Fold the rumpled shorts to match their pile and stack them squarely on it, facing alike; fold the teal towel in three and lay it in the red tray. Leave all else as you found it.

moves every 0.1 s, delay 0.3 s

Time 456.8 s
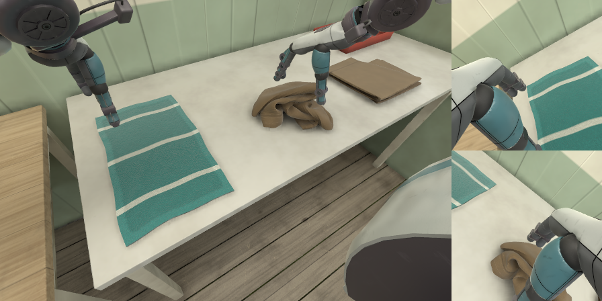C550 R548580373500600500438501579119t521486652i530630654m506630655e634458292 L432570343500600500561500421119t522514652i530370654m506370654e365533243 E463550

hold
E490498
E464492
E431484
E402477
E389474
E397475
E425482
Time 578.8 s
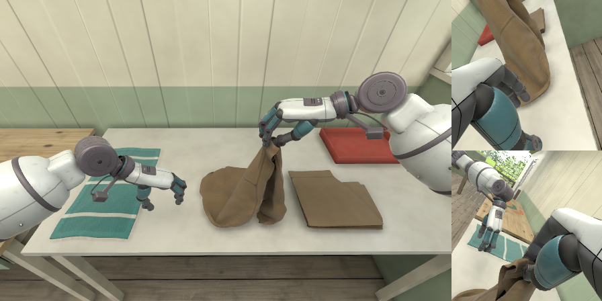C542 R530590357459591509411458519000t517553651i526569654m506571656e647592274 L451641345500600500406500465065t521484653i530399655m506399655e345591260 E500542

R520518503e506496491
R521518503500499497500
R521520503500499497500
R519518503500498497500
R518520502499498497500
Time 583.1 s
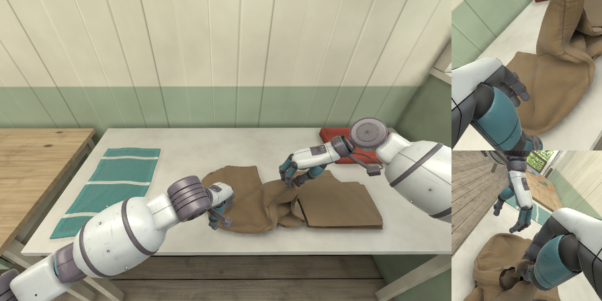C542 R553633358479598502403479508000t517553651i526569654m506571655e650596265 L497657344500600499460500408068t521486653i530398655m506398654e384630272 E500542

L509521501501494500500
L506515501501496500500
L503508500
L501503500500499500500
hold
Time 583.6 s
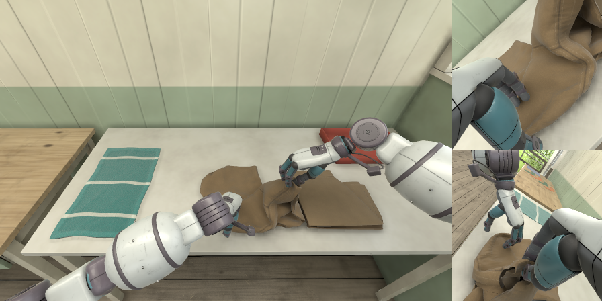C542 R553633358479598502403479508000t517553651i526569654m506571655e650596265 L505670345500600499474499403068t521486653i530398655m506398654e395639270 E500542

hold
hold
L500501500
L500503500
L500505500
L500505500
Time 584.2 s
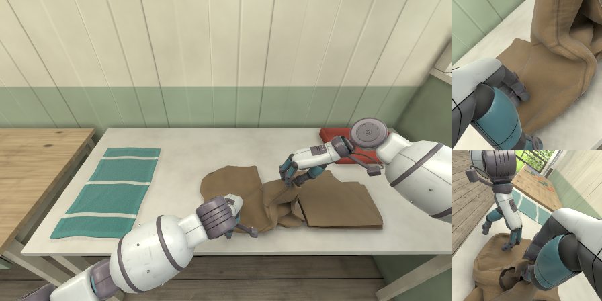C542 R553633358479598502403479508000t517553651i526569654m506571655e650596265 L506672345500600500476500403068t521486653i530398655m506398654e397640269 E500542

L500505500
L500506500
L500506501
L500506501
L500506500
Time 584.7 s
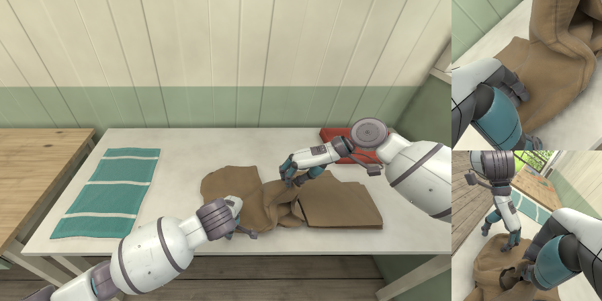C542 R553633358479598502403479508000t517553651i526569654m506571655e650596265 L506674345500600500476500403068t521486653i530398655m506398654e397640268 E500542

L500500500
hold
hold
L500501500
hold
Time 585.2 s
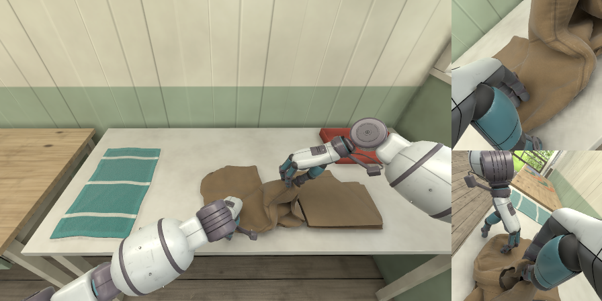C542 R553633358479598502403479508000t517553651i526569654m506571655e650596265 L506675345500600500476500403068t521486653i530398655m506398654e397641268 E500542

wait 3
L500502499
Lm500499500
L500502500i500501500
hold
L500502500t500499500
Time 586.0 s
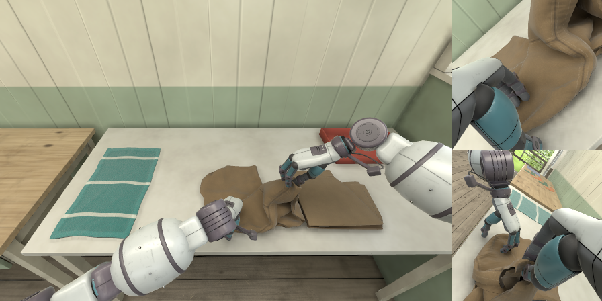C542 R553633358479598502403479508000t517553651i526569654m506571655e650596265 L506676345500600500476500403068t521486653i530397655m506398654e397641268 E500542

L500503500
Lt501494500i500504500m500502500
Lt500498500i500502500
Lt500497500i500503500
Lt500490499i500508500m500504500
Lt500499500i500503500m500503500
Lt500495500i500505500
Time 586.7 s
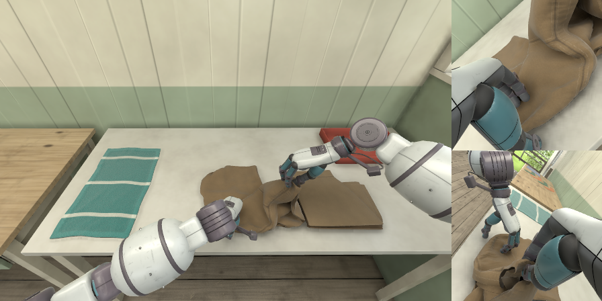C542 R553633358479598502403479508000t517553651i526569654m506571655e650596265 L506676345500600501476501403064t521483653i530399654m506399654e397641268 E500542

Lt500503500i501500500
Lt500501500i500503500m500503500
Lt500497500m500502500
Lt500500501i500502500m500501500
Lt500499500m500501500
Lt500492499i500507500m500504500
Lt500499500i500501500m500501500
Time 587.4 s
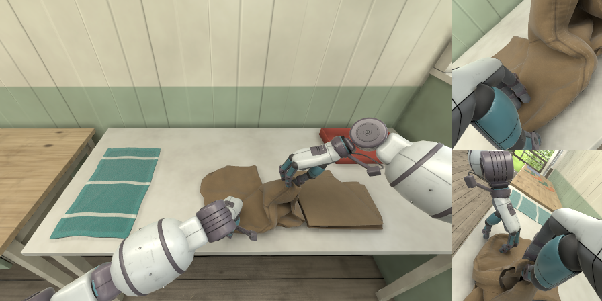C542 R553633358479598502403479508000t517553651i526569654m506571655e650596265 L506676345500600501476501403054t521478653i530403654m506404654e397641267 E500542

Li500504500m500503500
Lt500497500i500503500
L499503499t501492499i500506500m500503500
Lt501490498i500507499m500503499
Lt501485497i500511498m500506499
Li500510499
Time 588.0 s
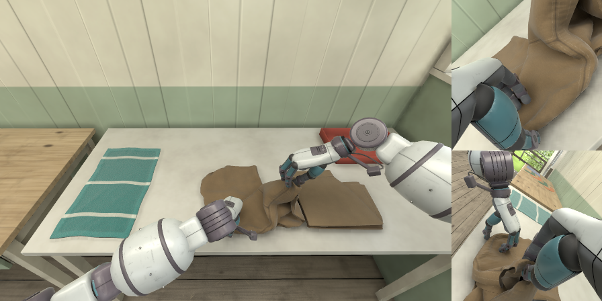C542 R553633358479598502403479508000t517553651i526569654m506571655e650596265 L506676345500600501476501403049t521475653i530405654m506407654e397641267 E500542

Lt501485496i500512498m500507499
Lt500491498m500506499
L500502500t500498500i500503500m500504500
Lt499505502i500498501
Lt499507503
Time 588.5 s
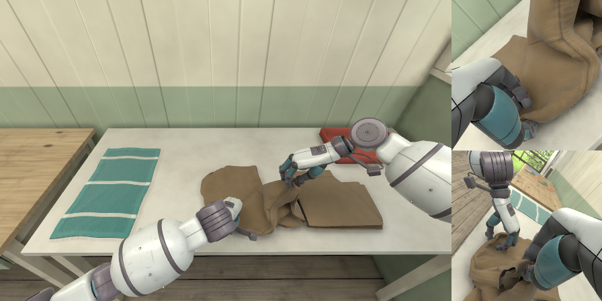C542 R553633358479598502403479508000t517553651i526569654m506571655e650596265 L505676345500600500476500403021t523457650i530418653m506414653e397641267 E500542

L500502499t499506502i500497501m500500501
L500503500t500505502i500497501
hold
Lt500503501i500497501
Lm500500501
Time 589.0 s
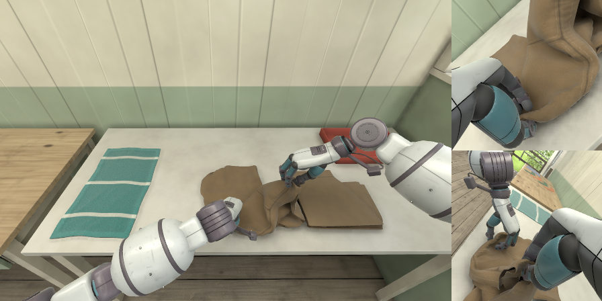C542 R553633358479598502403479508000t517553651i526569654m506571655e650596265 L505677345500600500476500403019t522459651i530421653m506417653e397641267 E500542

Lt500502500i500496501
Lt500504501m500498501
L500502499t500506501i500495502m500497501
Lt500506501
L500503500t500505500i500496501m500497501
Lt500502500i501496501
Li501495501
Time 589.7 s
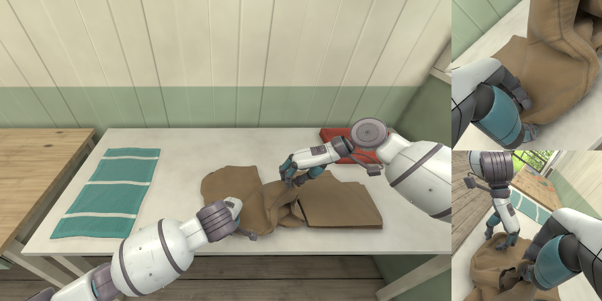C542 R553633358479598502403479508000t517553651i526569654m506571655e650596265 L506676345500600500476500403029t522466653i529418654m506416654e397641267 E500542

L500502500t500498500i501497501
Li500499500m500499500
Lt500493499i500503500m500502500
L500503501t501489498i500506499m500504499
Lt501489497i500507498
Lt501484495i500511497m500506498
Li500509498m500506499
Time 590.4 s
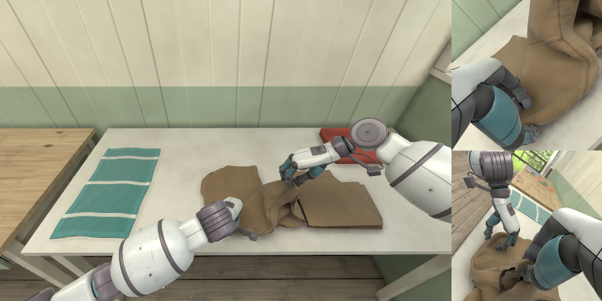C542 R553633358479598502403479508000t517553651i526569654m506571655e650596265 L506676345500600500476500403030t522467653i530417654m506416654e397641267 E500542

Lt502481493i499513496m500508498
L500502499t502483494i499512496m500507498
Lt501487496i499510497m500505499
Lt501490497i500509497
L499503500t501494499i500508499m500501501
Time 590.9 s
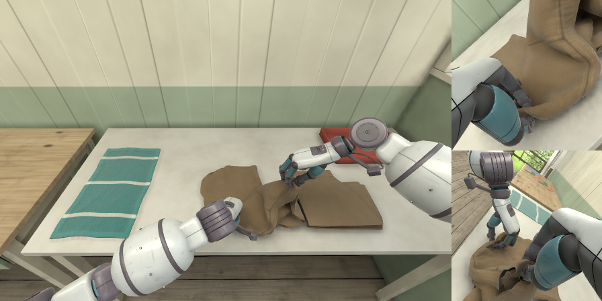C542 R553633358479598502403479508000t517553651i526569654m506571655e650596265 L506677345500600500476500403003t523449648i530428652m506424652e397641267 E500542

Lt500499500i500505499m500500501
hold
Lt500499500i500504499
Lt501493498i500507498m500503499
L500502500t502487496i500511497m500504499
Lt503478491i500517494m500507498
L500503499t503476489i500519492m501508497
Lt503474489i499520492
